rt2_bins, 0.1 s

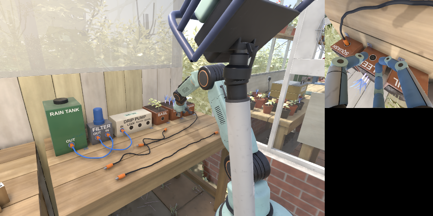R 524 -373 91, 37 -53 -77, 60 76 -24, 19, tips 0 -36 147, 7 4 147, -8 4 147. Base. Camera -129 603 527, 61 -72 -32, -76 -65 1

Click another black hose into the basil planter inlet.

0 130 149 128 135 123 106 221 128 128 128 128 128 128 128 128 128 128 128 128
